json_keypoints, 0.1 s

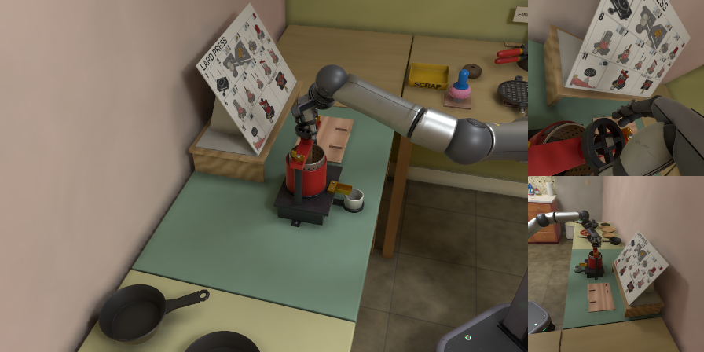R 485 -491 235, 0 0 -100, -13 -99 0, 71, tips 13 -3 105, 20 81 106, 5 81 106, -8 34 54. Base. Camera 1022 372 943, -33 -69 -65, -88 47 -5
{"arm": {"points": [485.2, -490.9, 354.5, 490.7, -445.8, 234.4, 479.2, -536.5, 234.6], "thumb": [12.6, -2.9, 104.7], "index": [19.7, 81.2, 105.6], "middle": [5.2, 80.9, 105.5], "ring": [-8.3, 33.8, 54.3]}, "base": [0.0, 0.0, 0.000]}

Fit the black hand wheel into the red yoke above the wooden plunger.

{"arm": {"points": [485.5, -490.6, 379.9, 490.9, -446.2, 259.8, 479.6, -535.7, 260.1], "thumb": [12.2, -2.0, 104.8], "index": [19.6, 81.0, 105.6], "middle": [5.1, 81.0, 105.5], "ring": [-8.3, 33.8, 54.9]}}
